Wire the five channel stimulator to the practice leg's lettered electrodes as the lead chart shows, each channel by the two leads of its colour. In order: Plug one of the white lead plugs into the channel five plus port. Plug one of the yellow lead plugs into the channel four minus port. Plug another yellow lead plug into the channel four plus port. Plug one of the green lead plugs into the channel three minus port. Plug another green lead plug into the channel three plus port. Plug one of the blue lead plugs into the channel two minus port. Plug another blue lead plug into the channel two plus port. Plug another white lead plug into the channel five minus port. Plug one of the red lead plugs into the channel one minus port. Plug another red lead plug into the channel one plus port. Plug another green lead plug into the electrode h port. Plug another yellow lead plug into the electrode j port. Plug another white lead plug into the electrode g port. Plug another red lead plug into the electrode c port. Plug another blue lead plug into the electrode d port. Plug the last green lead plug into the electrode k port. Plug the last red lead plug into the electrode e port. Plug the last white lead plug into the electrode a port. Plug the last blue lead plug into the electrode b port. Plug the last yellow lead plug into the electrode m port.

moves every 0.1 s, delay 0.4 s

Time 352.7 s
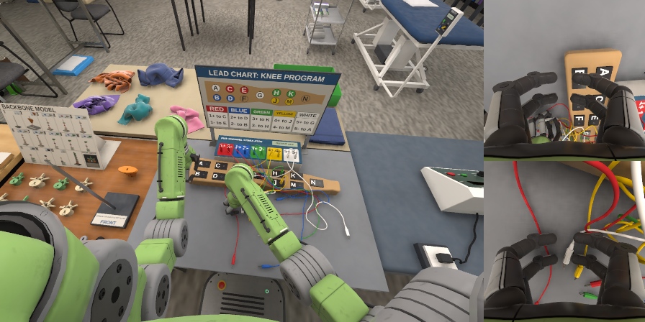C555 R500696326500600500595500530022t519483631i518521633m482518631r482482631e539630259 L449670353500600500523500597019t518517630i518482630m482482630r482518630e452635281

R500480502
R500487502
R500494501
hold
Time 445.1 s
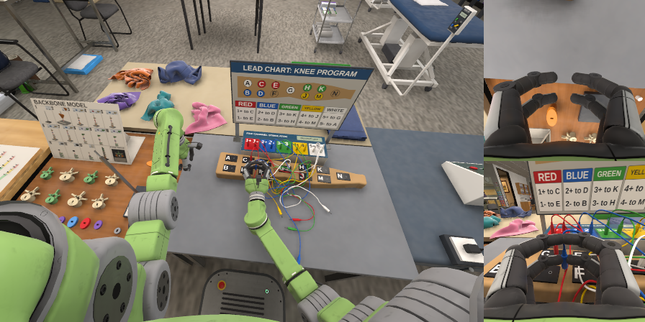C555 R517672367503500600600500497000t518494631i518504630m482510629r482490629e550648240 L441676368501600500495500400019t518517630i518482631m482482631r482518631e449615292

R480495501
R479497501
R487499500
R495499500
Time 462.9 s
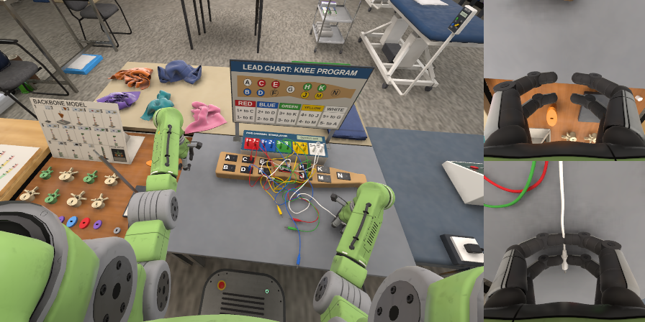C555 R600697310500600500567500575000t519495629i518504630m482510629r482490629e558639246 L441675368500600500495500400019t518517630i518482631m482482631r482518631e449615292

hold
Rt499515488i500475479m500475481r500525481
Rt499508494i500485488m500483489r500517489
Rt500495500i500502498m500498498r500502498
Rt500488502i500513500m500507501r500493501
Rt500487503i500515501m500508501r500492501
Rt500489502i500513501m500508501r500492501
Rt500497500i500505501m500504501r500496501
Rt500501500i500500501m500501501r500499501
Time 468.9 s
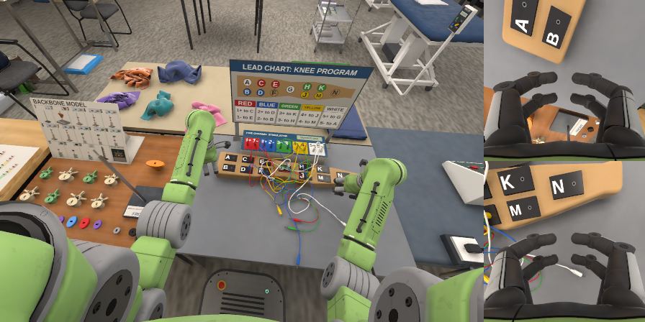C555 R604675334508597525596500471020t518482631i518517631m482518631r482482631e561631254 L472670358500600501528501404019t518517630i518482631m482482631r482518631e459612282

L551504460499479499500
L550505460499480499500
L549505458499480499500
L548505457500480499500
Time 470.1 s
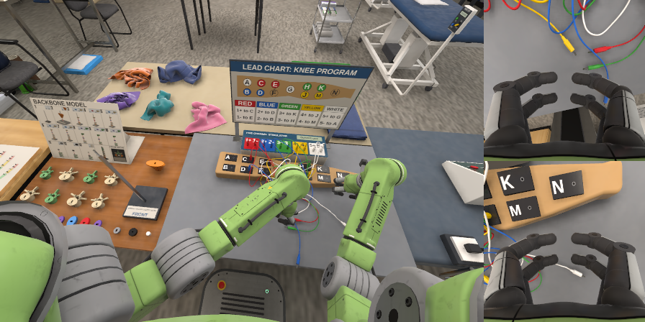C555 R604675335508597525596500471020t518482631i518517631m482518631r482482631e561631254 L534676309499600501591501459019t518517630i518482631m482482631r482518631e473608263

hold
hold
hold
hold
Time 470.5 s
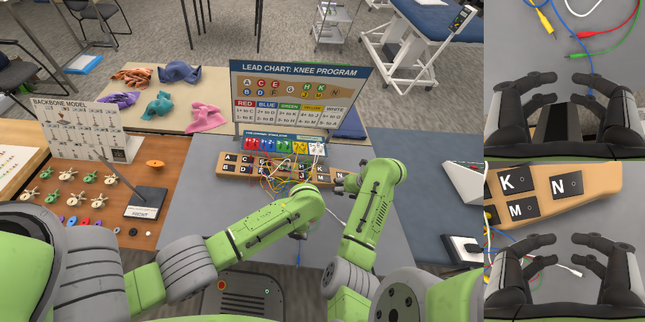C555 R604675335508597525596500471020t518482631i518517631m482518631r482482631e561631254 L541678299500600501594501466019t518517630i518482631m482482631r482518631e474608260

L498499499
hold
hold
hold
B497497500
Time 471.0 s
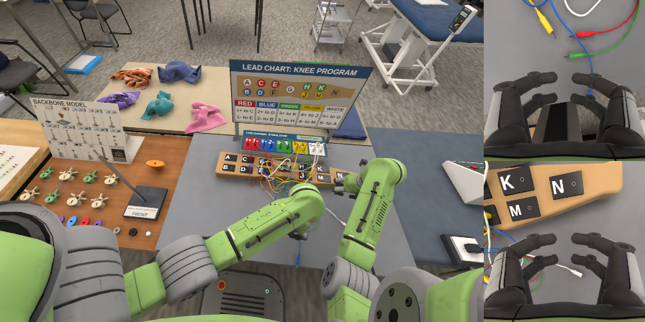C555 R604675335508597525596500471020t518482631i518517631m482518631r482482631e561631254 L541678299500600501594500466019t518517630i518482631m482482631r482518631e474608260

B488488500
B477477500
B469470500
B469470500
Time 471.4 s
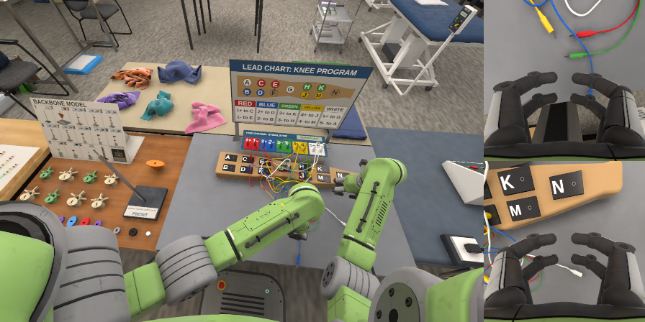C555 R604675335508597525596500471020t518482631i518517631m482518631r482482631e561631254 L541678298500600501594500466019t518517630i518482631m482482631r482518631e474608260

B475476500
B487487500
hold
hold
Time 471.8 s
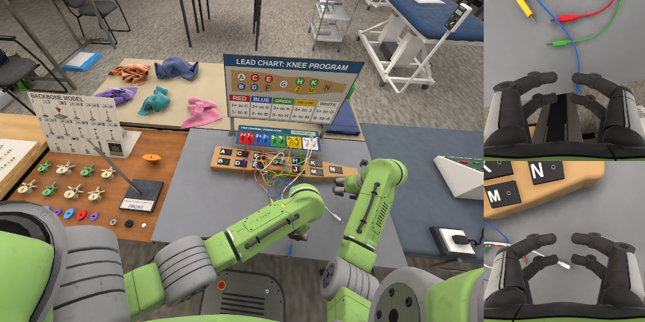C555 R604675333508597525596500471020t518482631i518517631m482518631r482482631e560631254 L541678297500600501594500466019t518517630i518482631m482482631r482518631e473608261

hold
hold
hold
hold
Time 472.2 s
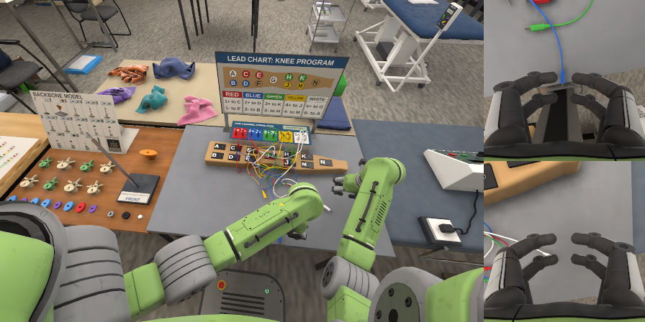C555 R602675336507596525596500471020t518482631i518517631m482518631r482482631e559631255 L539678300500600501594501466019t518517630i518482631m482482631r482518631e472608262

hold
hold
hold
hold
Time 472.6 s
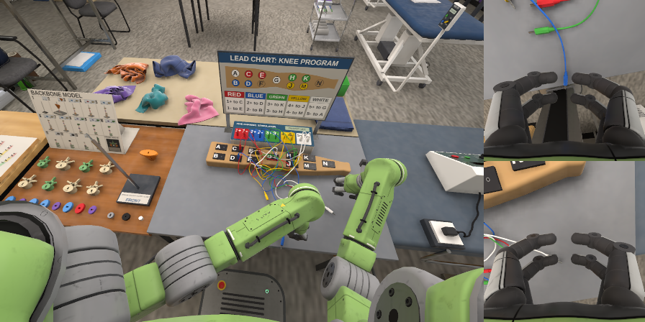C555 R604675334508597525596500471020t518482631i518517631m482518631r482482631e561631254 L541678298500600501594500466019t518517630i518482631m482482631r482518631e474608260

Re500494499 L499513499500499500500
L499526498
L499533499500498500500
L498532500
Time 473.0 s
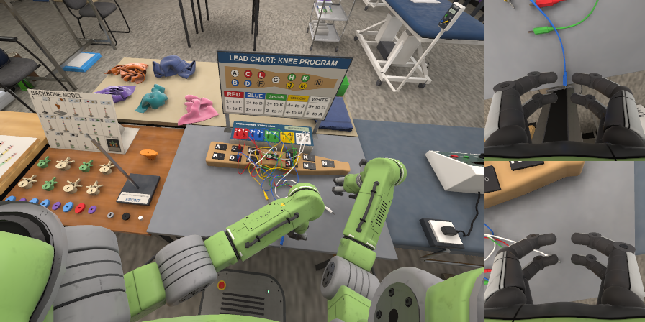C555 R604675335508597525596500471020t518482631i518517631m482518631r482482631e561631254 L541678298500600501594500466019t518517630i518482631m482482631r482517631e474608260

L498525500500499499500
L498518499
L500512499
L500508499
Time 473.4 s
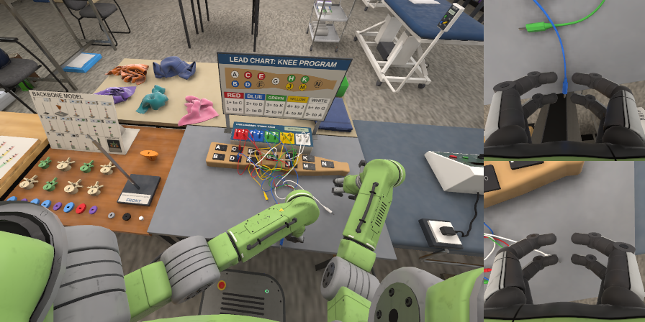C555 R604677335507597525596500471020t518482631i518517631m482518631r482482631e560631254 L540690299499600500595501468019t518517630i518482631m482482631r482518631e475612261

L499505499
L499503499
L499502499
hold
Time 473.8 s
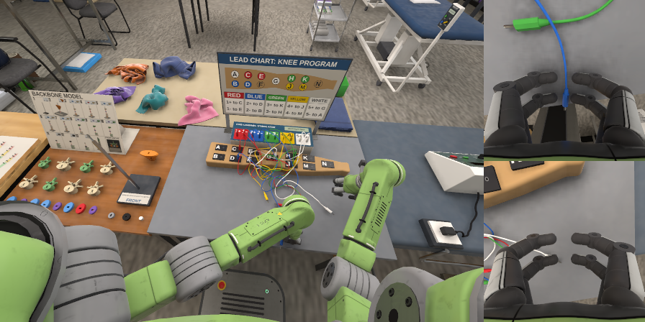C555 R604677334508597525596500471020t518482631i518517631m482518631r482482631e561631253 L540698299500600500595500469019t518517630i518482631m482482631r482518631e476615261

Lm500501500
hold
L498502499
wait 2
L499502498t500495500i500505500m500505500r500495500
L499503496
Li500505500
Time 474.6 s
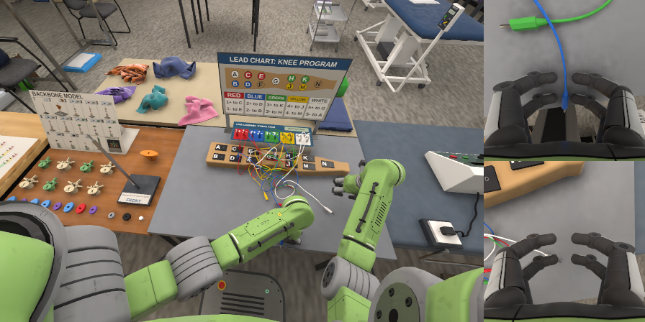C555 R604677335508597525596500471020t518482631i518517631m482518631r482482631e561631254 L541698299500600500595500469019t518517630i518483630m482483630r482517630e476616262

Lt500497501i500504501m500504501r500496501
L498502498i500504501m500504501r500496501
Lt500497500i500505500m500499500r500500501
Lt500496500i500505500m500499500r500501500
Lt500496500i500505500
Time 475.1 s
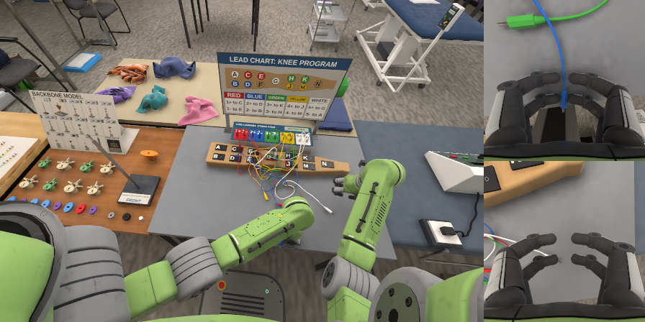C555 R604677335508597525596500471020t518482631i518517631m482518631r482482631e561631254 L541699298500600500595500469010t518513630i518487630m482487630r482513630e476616261

Lt500496500i500505500
Lt500496500i500505500
Lt500496500i500505500
Lt500497497i500507496m500506497r500494497
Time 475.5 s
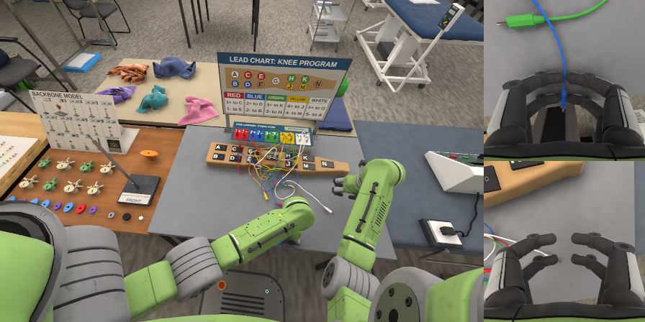C555 R604677335508597525596500471020t518482631i518517631m482518631r482482631e561631254 L541698298500600500595500469001t518509630i518492630m482487630r482512630e476616261

Lt500489491i500518487m500517489r500482489
Lt500483486i500526478m500526481r500474481
Lt500482485i500527477m500526480r500474480
Lt500483486i500526478m500525481r500475481
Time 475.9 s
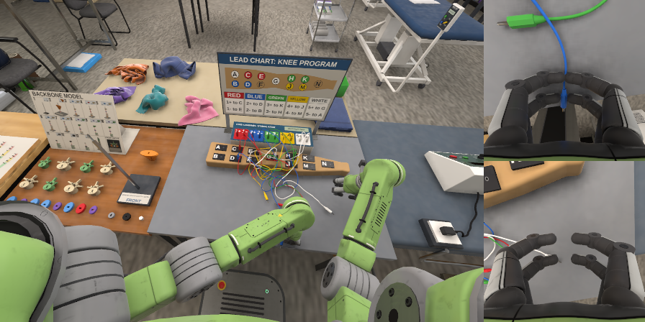C555 R604677335508597525596500471020t518482631i518517631m482518631r482482631e561631254 L541698298501600501595500469000t518507631i518493632m482487631r482513631e476616261

hold
Lt501483487i500526479
hold
hold
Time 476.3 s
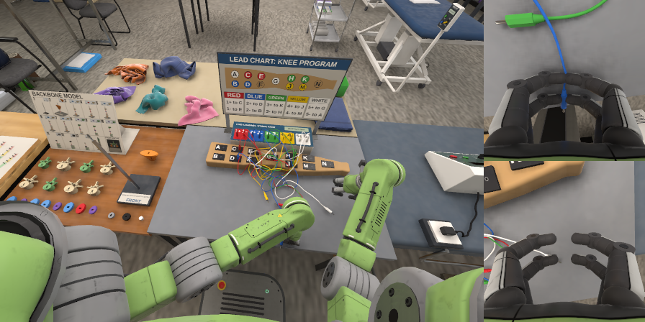C555 R604677335508597525596500471020t518482631i518517631m482518631r482482631e560631254 L541699298500600501595500469000t518506629i518496629m482490629r482510629e475616261

Lt500483487
hold
hold
L498498499
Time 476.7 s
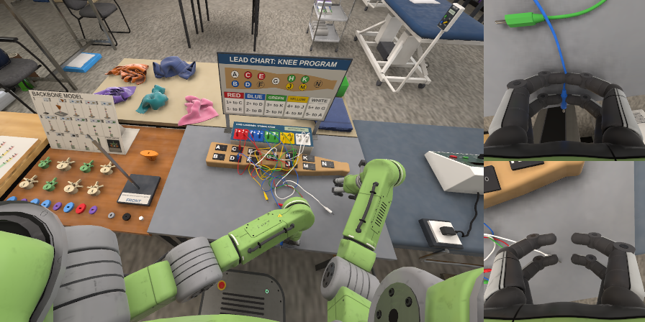C555 R604677335508597525596500471020t518482631i518517631m482518631r482482631e561631254 L541699298500600500595500469000t519506629i518496629m482490629r482510629e476616261

L498493499
L499483500
L499474500i500526478e497494499
Re500499500 L496467500e493497497
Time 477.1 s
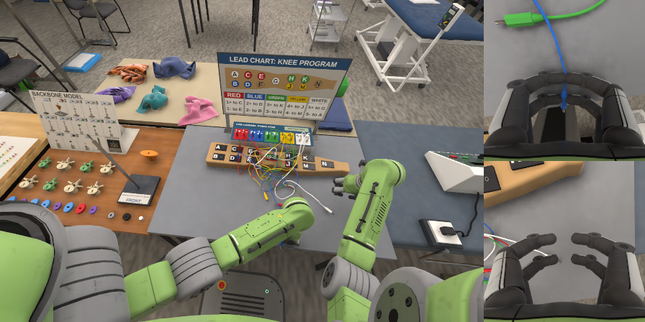C555 R604677335508597525596500471020t518482631i518517631m482518631r482482631e561631254 L541699298500600501595500469000t519506629i518496629m482490629r482510629e476616261

Re500498500 L490465501e490500496
Re500497500 L480470505e485503495
L470480508499501501500
L464495510
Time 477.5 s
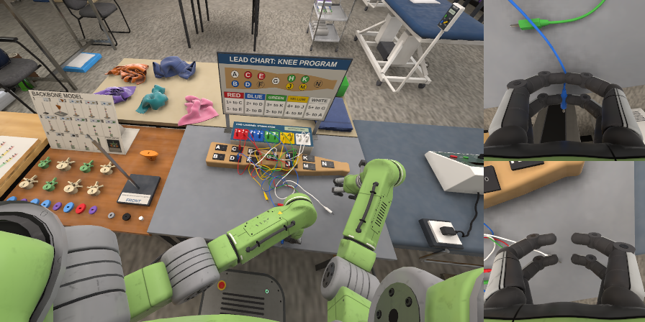C555 R604676335508597525596500471020t518482631i518517631m482518631r482482631e560630254 L540691298500600500595500469000t519506629i518496629m482490629r482510629e474614261

L466509509
L478522505
L491527501
L498519500
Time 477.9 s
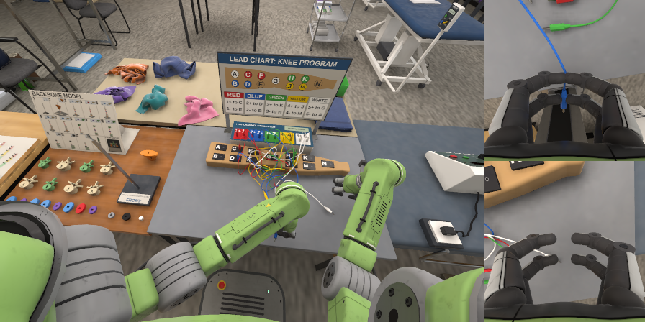C555 R604676335507597525596500471020t518482631i518517631m482518631r482482631e560630254 L531680301501600500595500468000t519506630i518496629m482490628r482510629e468614258

Re501505501 Le498515498
L500500499
Le498508498
hold
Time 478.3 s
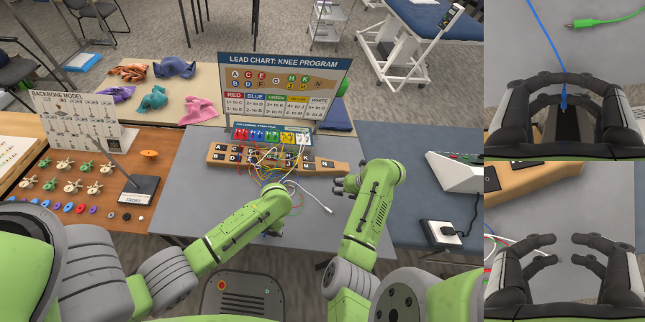C555 R604676335508597525596500471020t518482631i518517631m482518631r482482631e561630254 L524689303500600499595500468000t519506630i518496629m482490628r482510629e463617256

hold
hold
L497500496500510500500
L495500493500520500500
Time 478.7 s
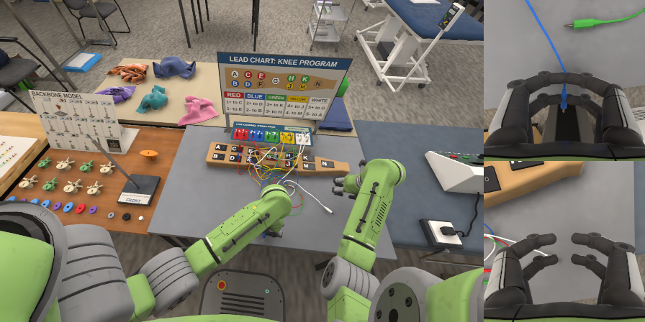C555 R604676335508597525596500471020t518482631i518517631m482518631r482482631e561631254 L524689303500600500595500468000t519506630i518496629m482490628r482510629e463619256

L494501492500525500500
L494501492500525500500
L494501492500525500500
L495500492500525500500
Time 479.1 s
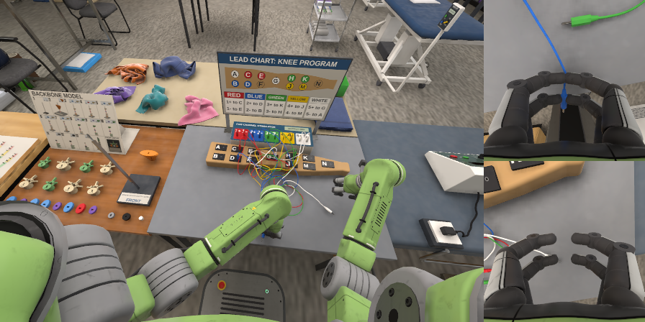C555 R604676335508597525596500471020t518482631i518517631m482518631r482482631e561631254 L523690302500600500591500459000t519506630i518496629m482490628r482510629e462620256

L495500492500525500500
L494501492500525500500
L494501491500525500500
L494502492500523500500
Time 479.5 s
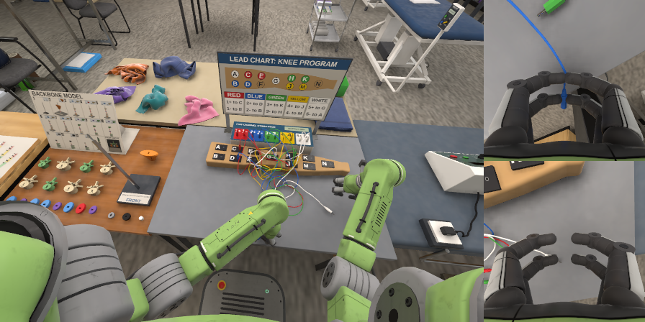C555 R604676335508597525596500471020t518482631i518517631m482518631r482482631e561631254 L521690299500600500570500429000t519506630i518496629m482490628r482510629e460621254

L494508495499514500500
L493514499499505500500
L493514505500501500500
L494510508
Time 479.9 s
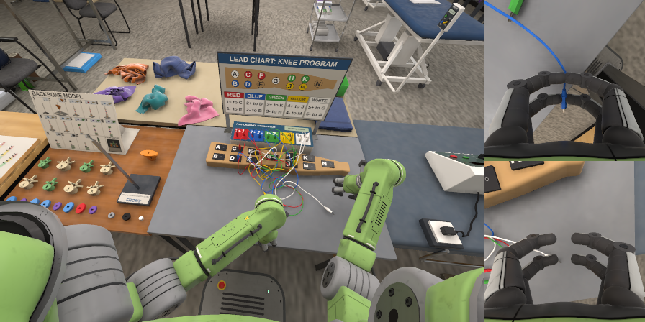C555 R604676335508597525596500471020t518482631i518517631m482518631r482482631e561631254 L519690295500600500540500408000t519506630i518495630m482490628r482510629e457622251

L496505505
L498501501
Le498506498
hold
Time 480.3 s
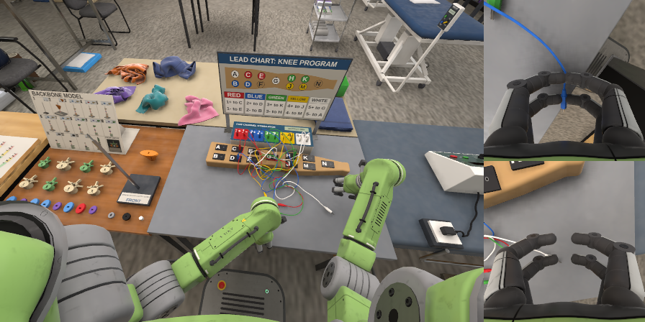C555 R604676335508597525596500471020t518482631i518517631m482518631r482482631e561631254 L517695296500600500531500405000t519506630i518495630m482490628r482510629e456624251

hold
hold
L496501507500501500500
L493502515500502500500
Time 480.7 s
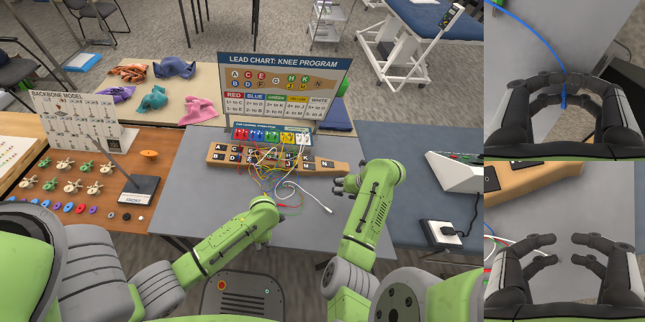C555 R604676335508597525596500471020t518482631i518517631m482518631r482482631e561631254 L516696297500600500531500405000t519506630i518495630m482490628r482510629e456625251

L491502518
L491502516
L494502510
hold
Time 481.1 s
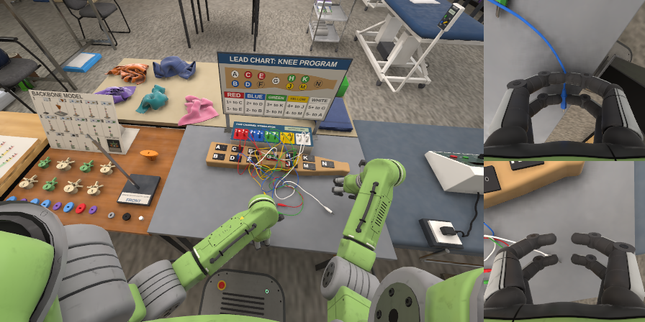C555 R604676335508597525596500471020t518482631i518517631m482518631r482482631e561631254 L515697300500600500531500405000t519506630i518496630m482490628r482510629e456625251

hold
L500500499
hold
hold
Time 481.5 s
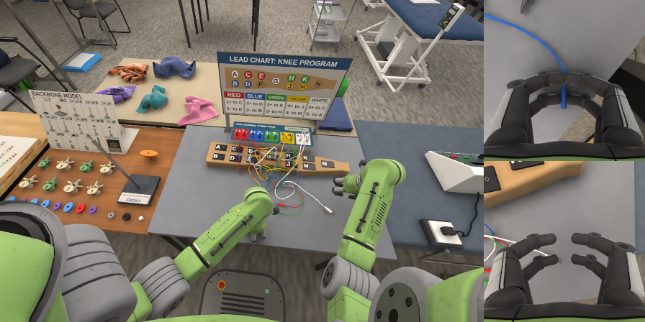C555 R604676335508597525596500471020t518482631i518517631m482518631r482482631e561631254 L512698305500600499530499405000t519506630i518496630m482490628r482510629e457626252

Li500526479m500525482r500475482
Lt500489491i500518486m500519488r500481488
Lt500502498i500501496m500505497r500496497
Lt500511502i500489501m500494502r500506502
Lt500511501i500486501m500492501r500508501
Lt500510502i500487502m500492502r500508502
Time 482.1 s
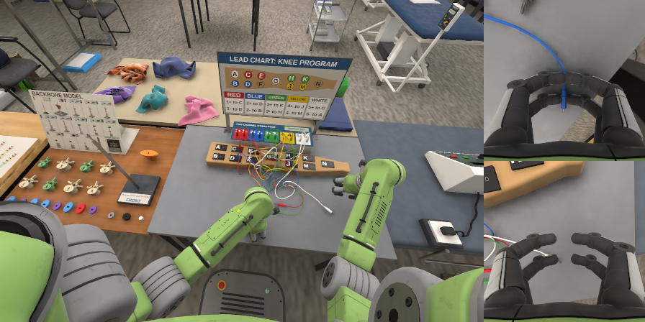C555 R604676335508597525596500471020t518482631i518517631m482518631r482482631e561631254 L513698305500600500530500405000t519506630i518496630m482490629r482510629e457626253

Lt500503500i500494501m500496501r500504501
Li500499500
hold
Lr500499500
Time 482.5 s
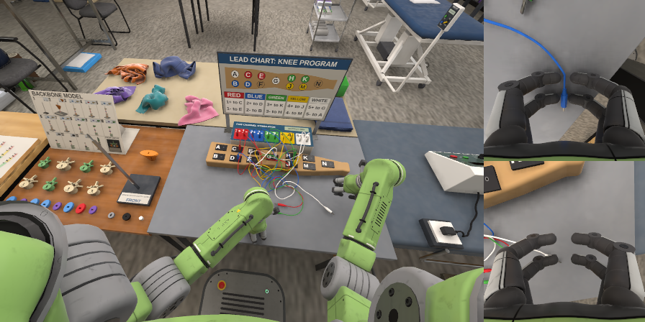C555 R604676335508597525596500471020t518482631i518517631m482518631r482482631e561631254 L513698305500600500530500405015t519516631i518485630m482484630r482516630e457626253

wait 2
L499499499
L499495499
L499489499
L500484499
L499481499
L499482500
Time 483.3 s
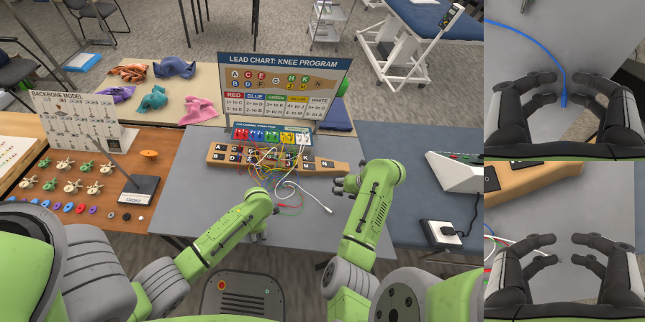C555 R604676335508597525596500471020t518482631i518517631m482518631r482482631e561631254 L512698305500600500530500405020t519518630i518482630m482482631r482517631e457626253

L499485500
L500491499500500500500
hold
hold
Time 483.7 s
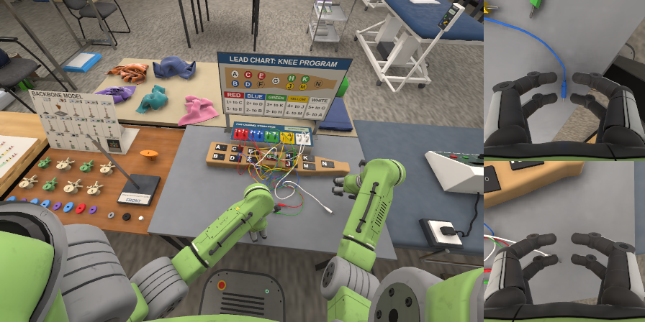C555 R604676335508597525596500471020t518482631i518517631m482518631r482482631e561631254 L512691305500600500530500405020t519518630i518482630m482482631r482517631e457624252

hold
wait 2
L500500499
hold
hold
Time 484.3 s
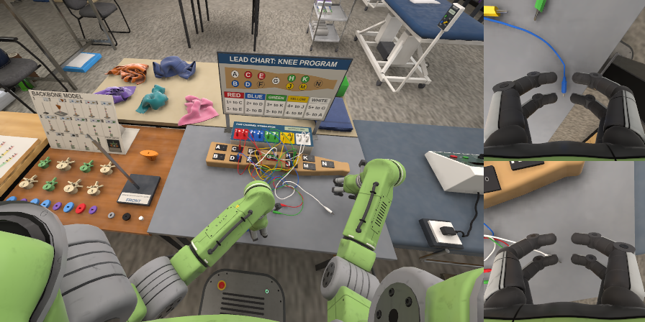C555 R604676335508597525596500471020t518482631i518517631m482518631r482482631e561631254 L513688305500600500530500405020t519518630i518482630m482482631r482517631e457623252

hold
R495494498500495499500e500499500 L491492504e497502498
R491489497499489498500 L482485509
R487489496498481496500 L469483516
R485492496497474494500 L458485522
R484495496496469494500 L449487528
R484497496496466494500 L444489531
